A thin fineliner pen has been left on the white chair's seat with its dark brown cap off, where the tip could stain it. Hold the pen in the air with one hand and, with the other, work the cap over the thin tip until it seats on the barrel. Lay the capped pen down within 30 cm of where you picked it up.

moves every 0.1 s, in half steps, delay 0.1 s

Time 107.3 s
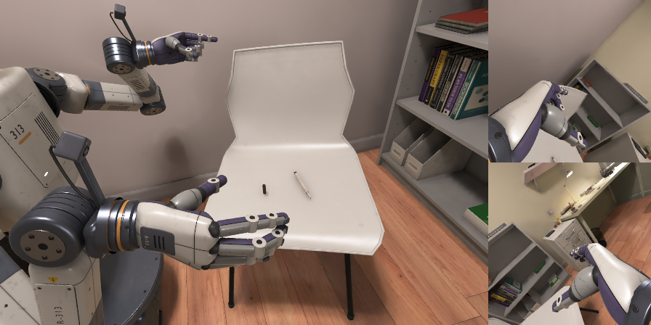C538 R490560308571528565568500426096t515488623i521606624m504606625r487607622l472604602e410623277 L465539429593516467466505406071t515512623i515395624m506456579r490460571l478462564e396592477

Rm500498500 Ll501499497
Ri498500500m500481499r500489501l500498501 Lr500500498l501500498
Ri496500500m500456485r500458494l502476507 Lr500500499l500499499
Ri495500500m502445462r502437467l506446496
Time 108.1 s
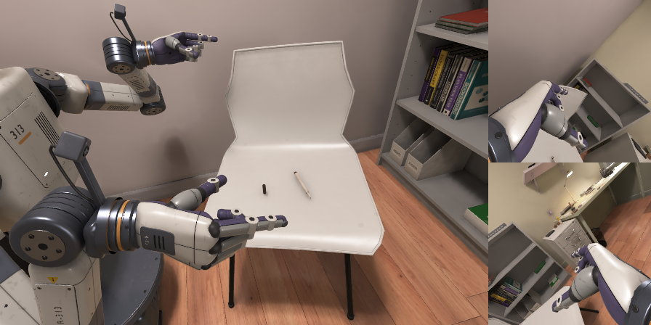C538 R490560308571528565568500426071t515488623i516605624m506544579r490540572l479537570e410623277 L465539429593516467466505406072t515512623i515395624m506456574r490460566l479461560e396592477

Rt500501500i500499500m500500496r500501495l500501494 Lt500499500i500501500
R500502504498498500500t500512501i500489501 L506500500t500488501i500511501
R500506508496496500500t500514501i500488501 L514502502502502502500t500488501i500512501
R502516518490492498500t500513499i500485495r500500499 L530504506506506506500t500487499i500515495
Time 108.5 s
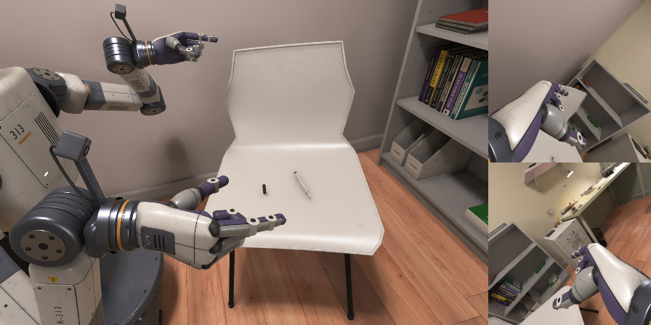C538 R490560309570528565568499427061t515495624i516598625m506544575r490541567l478539560e410623277 L466539429593516467466505406061t515505624i515402625m506456574r490460566l479461559e396592477

R504524530486488496500t500511493i500486488 L546506508508510508500t500489493i500514487
R506536542480482494500t500513485i500487484 L566510510512514510500t500487486i500513484
R508542552474478494500t501510485i501490488 L580516508516516514500t501489484i501511488e502482510
R508548560470474494500t501511489i501490494 L590526506518518516500t501489489i501510495e506480508
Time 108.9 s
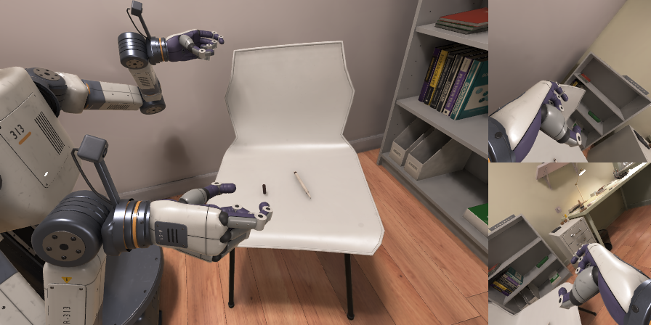C538 R491566315565534568574489434034t516513614i516579611m506544575r490540566l478539560e406624276 L476541430589524462459509409034t516488614i516421610m506456574r490460566l479461559e395591478

R508548562470474494500t501509496i500497500 L592534502518520516500t501489495i501506499e512482502
R508552564470472492500t500504498i500499499m500500499r500500499l500500499 L590546496518520516500t500496498i500501499m500500499r500500499e514490496
R508552564468472492500t500503499i500496499r500499500 L586552488518520516500t500497500i500503500m501500500r500499500
R506552564468472492500i501495499r499500500 L580562480520520518500t500499500
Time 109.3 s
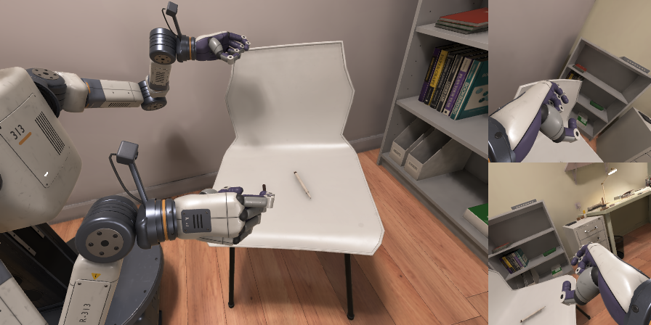C538 R492576328554546571584473453022t517521607i516573608m506544574r490540566l478539560e402624272 L494549430580539454446514417021t517478606i517428607m506456574r490460566l479461559e397588478

R506550564468474492500t500502500r500500501 L574568476520520518500m500500501
R508550566470472494500t500502500i500500501m500500501 L568574472520520518500
R508550566470472494500t500503499i500496499m500500499r500500499 L562578468518520518500t501496498i501505498m500500499r500500498l500500499
R508550566468472494500t501502500i500499500m500500501r500500499l501500500 L556580464518522516500t500499500i500501500m500500499r500501500l500501500e526494480
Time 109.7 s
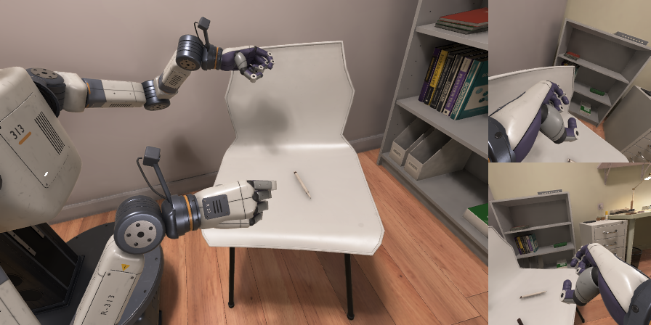C538 R493587341544559568589462476017t516524606i517569608m506544574r490540567l478539559e404622269 L507563425568554450433517427018t517477607i517431608m506456574r490459566l479461559e402587475

R508550566468474492500t501502500i501496499m500500499 L550580462518520516500t500497499i500503499r500500499l500500499
R508548566468474492500t501500501i500502501m500500501 L544584460520520516500t500500501i500498501m500500501r500500501l500500501
R506550566470472492500 L542586458520520518500
R506550566470472494500t500499500 L538584458518520518500
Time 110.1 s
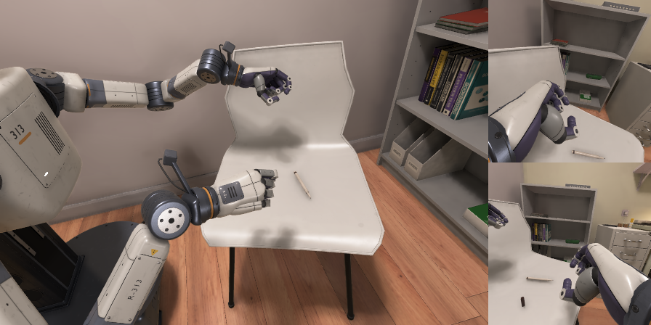C538 R495597354535571561589454502015t517526607i518567608m506544574r490540566l479539559e410619268 L517580417554567449422517440014t517474606i517433607m506457574r490460566l479461559e407587470

R506550566470472494500 L536584456518520516500
R506550566468474492500 L532586454518520516500e532496464
R508550566468472492500 L532588454520520516500e534492460
R508550566470474492500 L530584454518520516500
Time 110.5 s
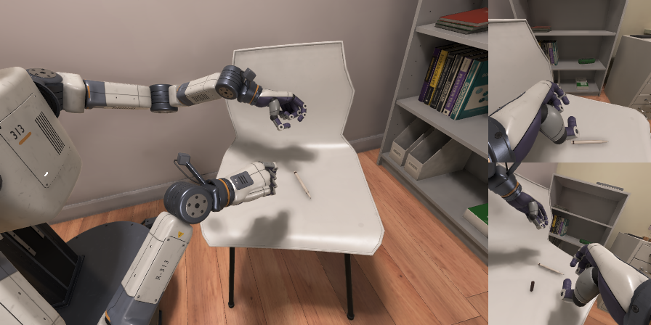C538 R495606365529580552585453525016t517525606i517569608m506544574r490540566l479539559e419616271 L523595410540578451413515452015t517475607i517432608m506456574r490460566l479461560e414586463

R506548568470474494500 L526586452518520518500
R504552568470474494500 L524588452518518518500
R506548566470474494500 L522586454518518516500
R506544558472476494500 L520578458516518514500
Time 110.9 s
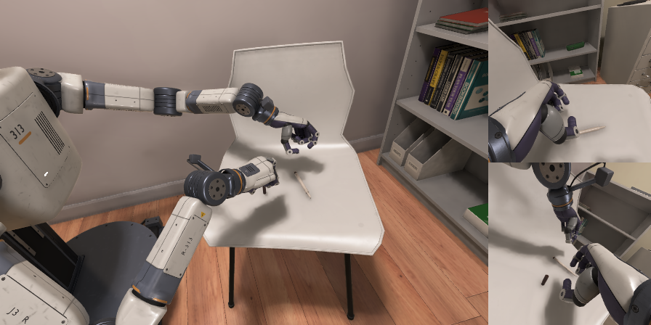C538 R497618379524590537575458552016t517525606i517569608m506544574r490540566l479539559e428612279 L528615399522588458406508467015t517475607i517432608m506456574r490460566l479461560e420585453

R504536550476480494500 L518566464514516512500
R502528536484484496500 L514548472512510508500
R502518526490490498500 L508532482508506506500
R502510514494494498500 L504518490
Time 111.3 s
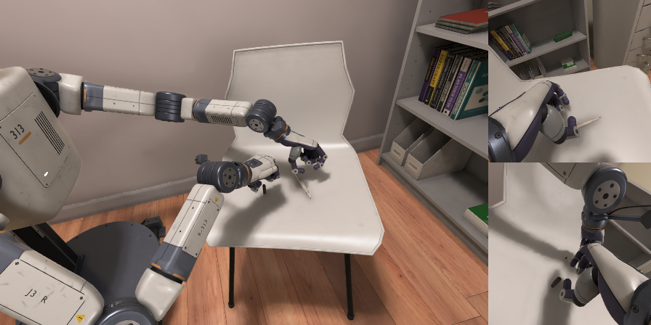C538 R498625388523594527565465567016t517525606i517569608m506544574r490540566l479539559e434609286 L531627393511593465403503477015t517475607i517432608m506456574r490460566l479461560e426585441

Re508494500
hold
hold
hold
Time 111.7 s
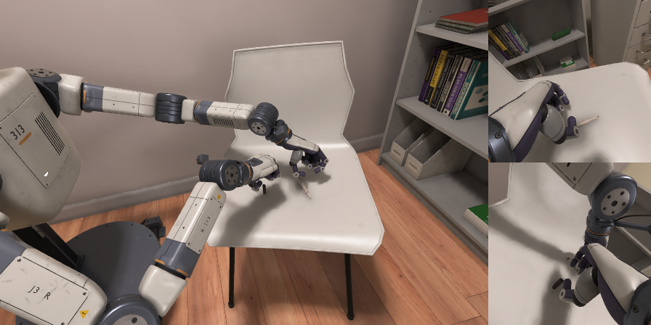C538 R498626389523594525564466569016t517525606i517569608m506544574r490540566l479539559e436608287 L531629392510593466402502478015t517475607i517432608m506456574r490460566l479461560e427585439

R498510498
R498520498
R496532498
R496536498
R498534500
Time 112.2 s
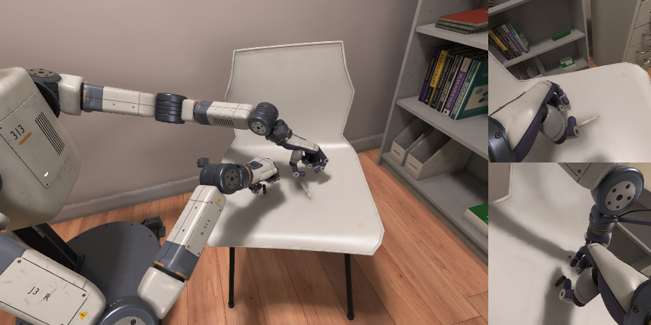C538 R497629389523594525564466569016t517525606i517569608m506544574r490540566l479539559e435609287 L531629392510593466402502478015t517475607i517432608m506456574r490460566l479461560e427585439

R500528500t500505500i500495500
R500520500
R498514500i500494500
R500506500i501494500
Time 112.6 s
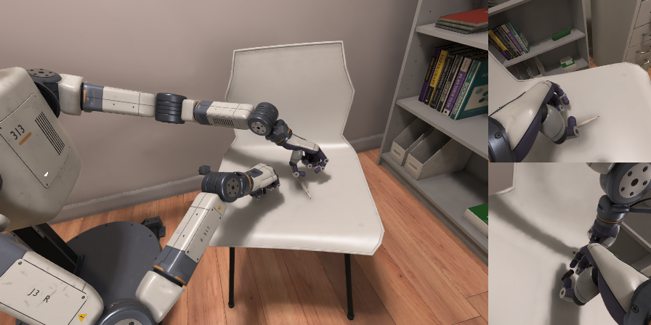C538 R497635389523594525564466569011t517529606i517565608m506544574r490540566l479539559e433611287 L531629392510593466402502478015t517475607i517432608m506456574r490460566l479461560e427585439

Rt500501500i501494500
Rt500502500i501494499
Rt500503500i501494499
Rt500504500i500495500
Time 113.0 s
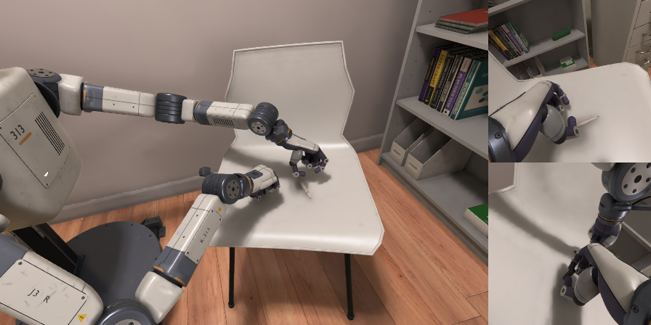C538 R497636389523594525564466569005t517531606i518559608m506543574r490540566l479539559e432612287 L531629392510593466402502478015t517475607i517432608m506456574r490460566l479461560e427585439

Rt500504500i500495500
Rt500499500i500499500
Rt501501498i501497497m500500499r500500499
Rt501504497i501496496m500500497r500500497l500500498
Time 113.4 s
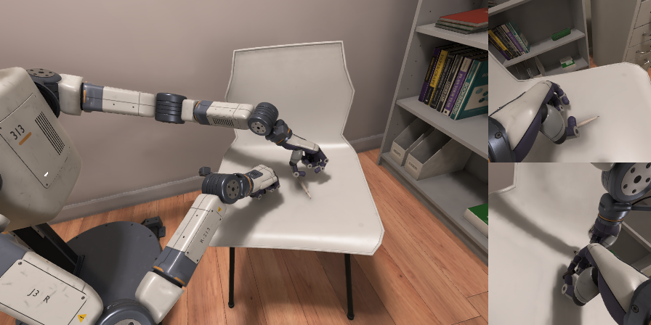C538 R497636389523594525564466569001t517533607i519555609m506543574r490540566l479539559e432612287 L531629392510593466402502478015t517475607i517432608m506456574r490460566l479461560e427585439

Rl501500497
Rt500505498i500496499m500500497r500500497
R500498500m500500497r500500497l501501497
R500496500i501495498m500500497r500500497
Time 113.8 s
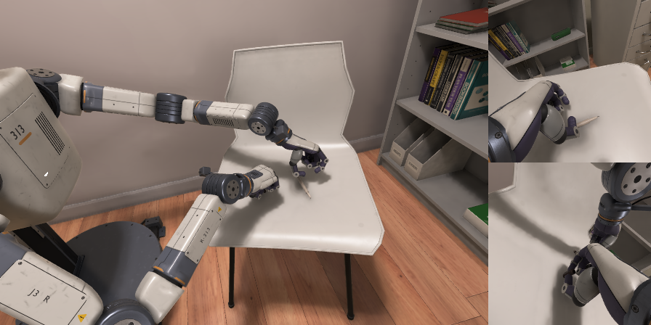C538 R497636389523594525564466569000t518534606i519554607m506544571r490540563l479539557e432612287 L531629392510593466402502478015t517475607i517432608m506456574r490460566l479461560e427585439

R500490500m500500497r500500497l500500498
R500482498504500502500m500500497r500500497l500500498
R504476494508502506500
R506470488516504510500m500500497r500501498l500501498
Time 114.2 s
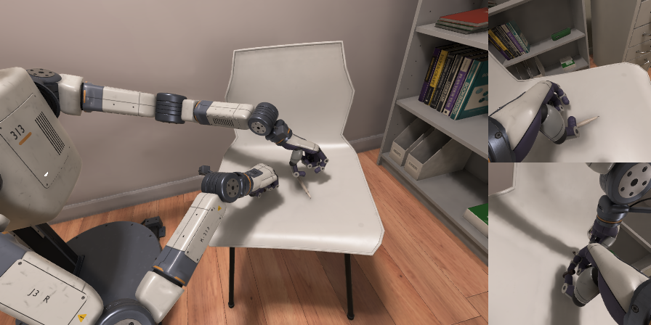C538 R497634389523594526564465569000t518535606i519554608m506544567r490540559l479539554e433611287 L531629392510593466402502478015t517475607i517432608m506456574r490460566l479461560e427585439

R510468482522506514500
R510466478530508518500
R512466476532508520500m500501498r499501499l500501499
R512468474534510522500
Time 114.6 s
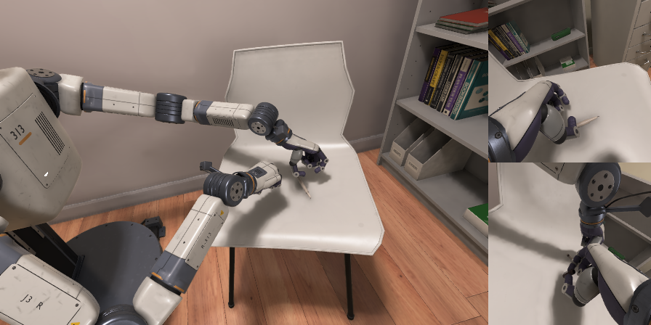C538 R498628386516591538570462561000t518535606i519554608m506544564r491541557l479540552e432610283 L531629392510593466402502478015t517475607i517432608m506456574r490460566l479461560e427585439

R514468474534508522500 L498504500
R514470472536510520500r500502499l500501500 L494510498
R514472472534508520500 L488520498
R512474472534508520500 L480530498e488514514
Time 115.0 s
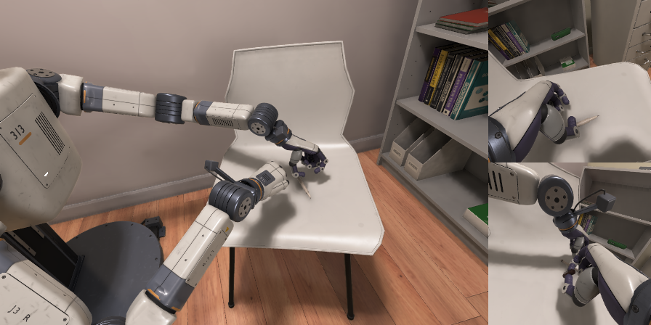C538 R501621382506581558579460547000t518535606i519554608m506545563r490542556l478541551e430610278 L530629392510593466402502478015t517475607i517432608m506456574r490460566l479461560e426586439

R514472472534508520500 L478536498
R512476472534510522500 L482536498
R514476470534510522500 L488532498
R514476468534508520500 L496524500
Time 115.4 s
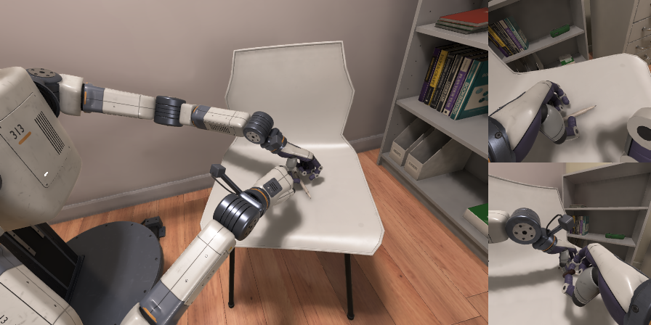C538 R503615377500566575587463533000t518535606i519554608m506545563r490543556l478542551e427611274 L527636392510593466403502478015t517475607i517432608m506456574r490460566l479461560e424589441

R514478468534508520500 L498518500t500495500i500505500
R516478468534508520500 L500512500
R516482468534510522500 L500508500i500505500
R516482468534510520500 Li501505500
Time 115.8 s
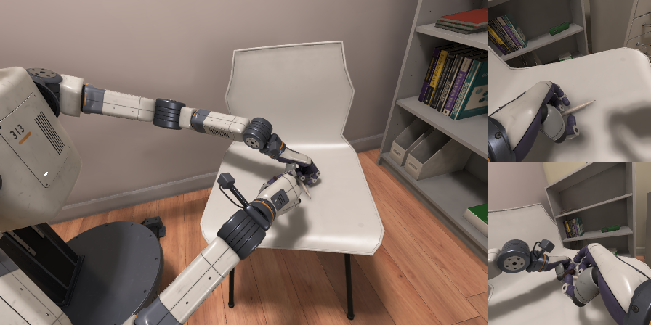C538 R505610371497547588593469520000t518535606i519554608m506545563r490543556l478542551e423612271 L526640391510593466402502478010t517471607i517435608m506456574r490460566l479461560e423591441

R514484468532508520500 Lt500498500i500505500
R514484472530506518500 Lt500498500i500505500
R510488478524506514500 Lt500497500i501505500
R506492486516504510500 Lt500496500i501505500
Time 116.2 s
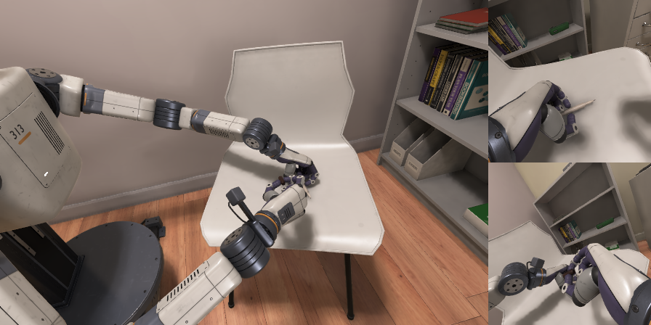C538 R508605365497526597597479509000t518535606i519554608m506545563r490543556l478542551e420615271 L526640391510593466402502478005t518469606i518441608m506457574r490460566l479461560e423591441

R504496492508502506500 Lt500496500i501505500
Lt500496500i500505499
Lt500500499i500502498
Lt500496497i501505496m500500497r500500498l500500498
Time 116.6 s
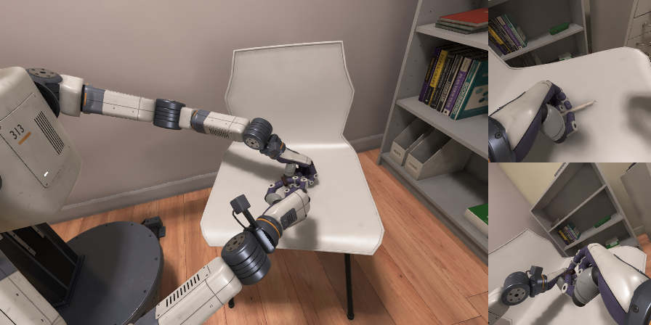C538 R509604363498518598598484505000t518535606i519554608m506545563r490543556l478542551e418616271 L526640392510593466402502478000t518465606i519446609m506457574r490460566l479461560e423591441

Lt501492495i502509494r500500497l501500497
Lt501490496m500500497
Lt501492497m500500497r500500497l501499497
Lt500496499i500505498m500500497r500500497
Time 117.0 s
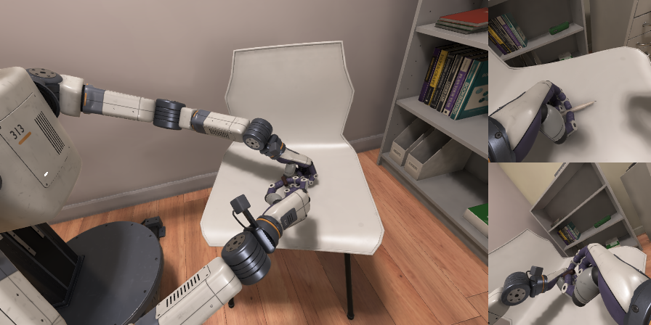C538 R509604363498518598598483505000t518535606i519554608m506545563r490543556l478542551e418616271 L526640392510593466402502478000t518465605i519446607m507456572r490460564l479461557e423591441

L500498500m500500497l500500498
R500500500500502500500 L500492498i501505498m500500497r500500497l500500498
L498484498m500500497l500500498
R498500500498502502500 L494468496498502496500m500500497r499500497l500499498
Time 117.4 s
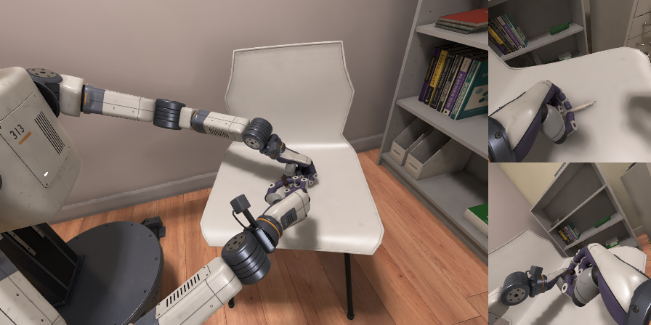C538 R510604363498518598598483505000t518535606i519554608m506545563r490543556l478542551e418616271 L526640392510593466402502478000t517465606i519446608m507456568r491460560l479460555e423591441

R498500500498502502500e506488486 L486454496496504492500m500500497l500499498
R500500500496502502500e506488486 L476442492494504490500r500499498
R500502500e504492490 L464430488492504488500
R500502502498502502500 L456424484490506484500m500499499r500499499l500499499
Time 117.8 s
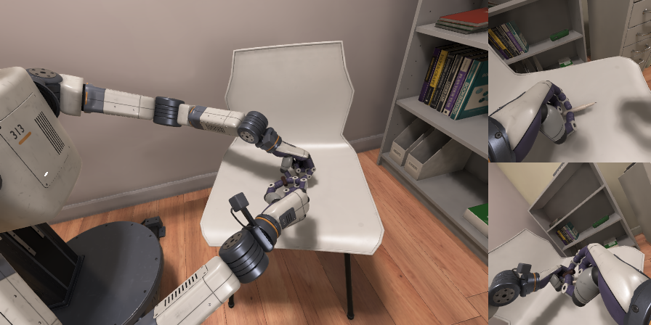C538 R509604363499519598599484504000t518535606i519554608m506545563r490543556l478542551e419614269 L524633391513592464402505479000t517465606i519447608m507456564r490460558l479459552e421591446

R498502502498502502500 L448422482488506482500t501495497r499499499
R498500502496502500500 L446430480490506484500t501493497i501506496m500499499e472504544
R500498500496502500500 L450440480490506486500t501492496i501507495r500498499
L460456484492506490500t501491496i502508495
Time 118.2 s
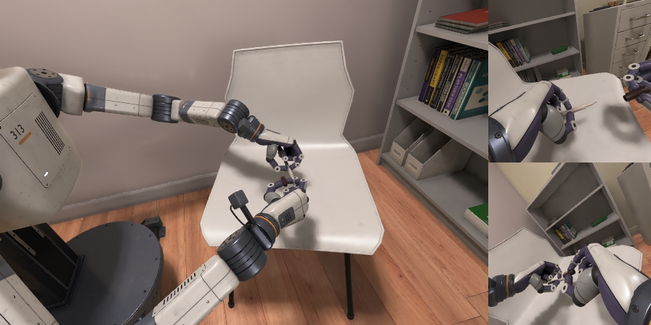C538 R509604363500521598599485503000t518535606i519554608m506545563r490543556l478542551e419613268 L514616387522587457403516482000t518465606i519447608m507455563r490458556l478458551e416592455

R500500500500502502500 L472474490494504492500t501493496
R500502500 L484484494t501496498i501504498
hold
hold
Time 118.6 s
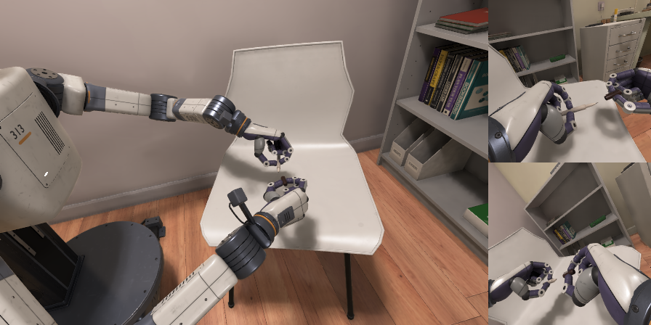C538 R509604363501522597599486502000t518535606i519554608m506545563r490543556l478542551e420613267 L508610384526584453404521484000t518465606i521447608m507455563r490457556l478458551e412593459

hold
R498500504498502500500
R496500506498506498500
R492498512496510496500
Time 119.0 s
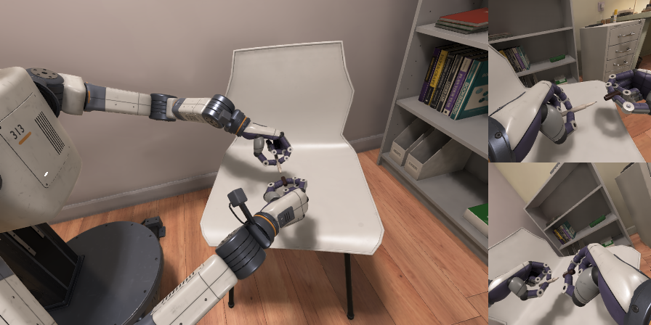C538 R509604363502523597599486501000t518535606i519554608m506545563r490543556l478542551e419613267 L508609384526584453404521484000t518465606i520447608m507455563r490457556l478458551e412593459

R490498514498514496500e482524520
R492498514498514498500e480528526
R494498510498510498500
hold
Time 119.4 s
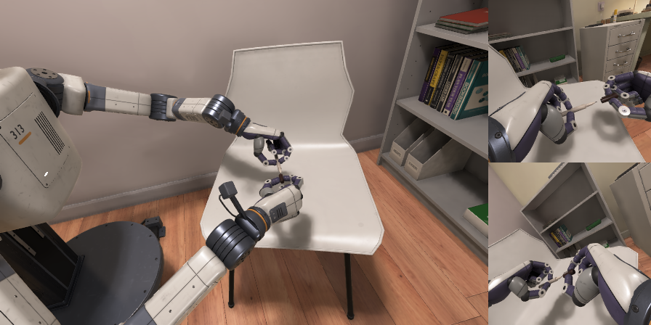C538 R508604366510524597599484494000t518535606i519554608m506545563r490543556l478542551e417616270 L508609384526584453404521484000t518465606i520447608m507455563r490457556l478458551e412593459

hold
R500500500
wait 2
R502500500502500500500
R504502502502498500500
R504504504502496502500
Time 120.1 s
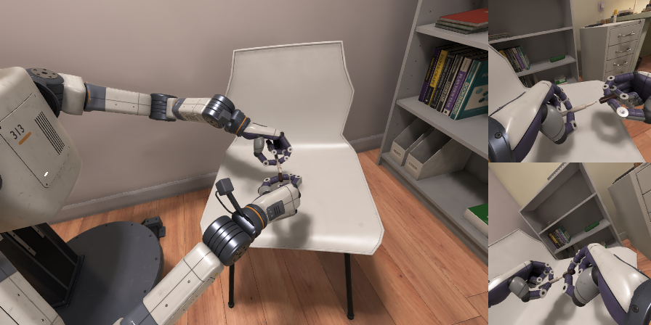C538 R508604366512524596598483492000t518535606i519554608m506545563r490543556l478542551e415618272 L508609384526584453404521484000t518465606i520447608m507455563r490457556l478458551e412593459

R506504506502494502500
R504504510
R502504516
R498504520
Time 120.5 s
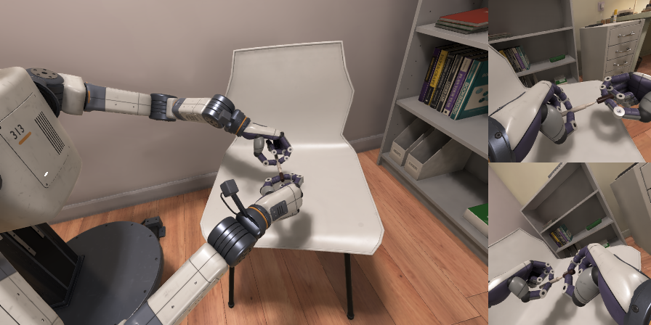C538 R509605367509523597599484495000t518535606i519554608m506545563r490543556l478542551e418616271 L508609384526584453404521484000t518465606i520447608m507455563r490457556l478458551e412593459

R498502520
R500502516
R500502512
R500502506
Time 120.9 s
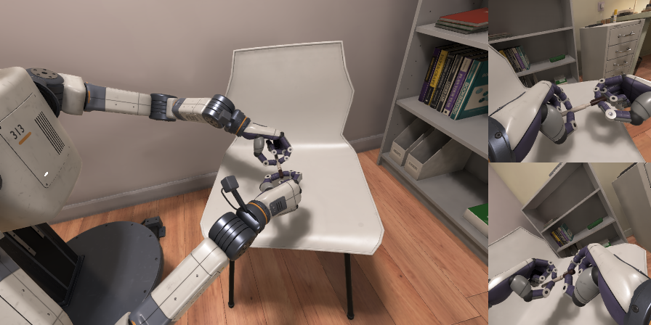C538 R508605371509523597599484495000t518535606i519554608m506545563r490543556l478542551e418618275 L508609384526584453404521484000t518465606i520447608m507455563r490457556l478458551e412593459

hold
hold
hold
R500500502t500508496i502490494m500500501r500500501 L500500498t501493496i500506496
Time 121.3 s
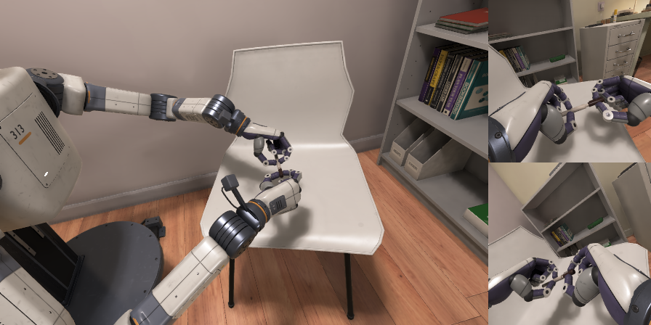C538 R508606372509523597599484495000t518535606i519554608m506545563r490543556l478542551e418618276 L508609384526584453404521484000t518465606i520447608m507455563r490457556l478458551e412593459

Rt501514492i503486490l501499501
R500500504t501516491i503484489 L500500496t501492496i501508496
R500500506t501517491r500500499l500500499 L500500494
R500502506m500500499 L500498492
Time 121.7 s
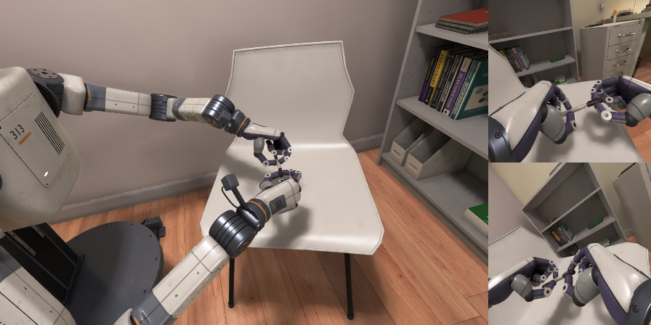C538 R508606373509523597599485495000t517535606i519554608m506545564r490543557l479541552e418618276 L508609384526584453404521484000t518465606i519447608m507455563r490457556l478458551e412593459

R500502506i503484489 L500498494
R498502508 L500496492t502490496i502510494
R498502510 L500496490t503489495i503511493
R498504512 L500496486t503487493i503513491
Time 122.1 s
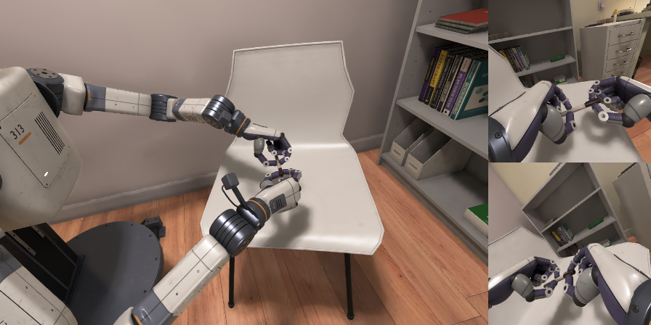C538 R508606373509523597599484494000t516535606i519554608m506545563r490543556l478542551e418619277 L508609383526584453404521484000t517464606i519446609m507455563r490457556l478458551e413593459

R498504514 L498496484t503486492i503515490
R498504516 L498496482t504484492i504516489
R498504518 L498494480t504484491i504517488
R496506520 L498494476
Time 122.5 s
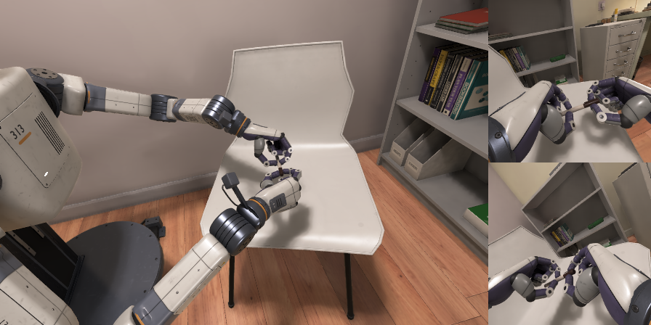C538 R509606374509523597599484494000t516535606i519554607m506545563r490543556l478542551e418619277 L508609383526584453404521483000t516464605i519446609m507455563r490457556l478458551e413593458

R496506522 L498494474
L496494472
R496506518
hold
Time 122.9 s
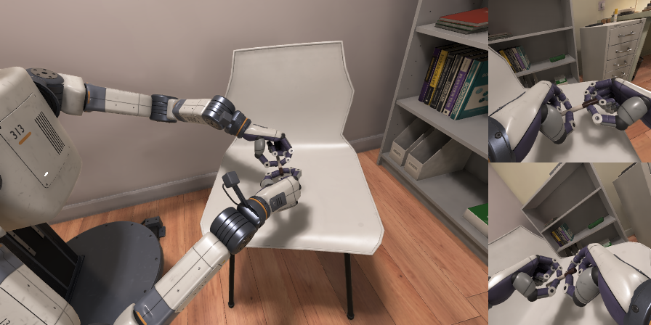C538 R509606375509523597599484494000t516535606i519554607m506545563r490543556l478542551e418619278 L509609382526584453404521483000t516464605i519446609m507455563r490457556l478458551e414593457

hold
L498496482
hold
hold
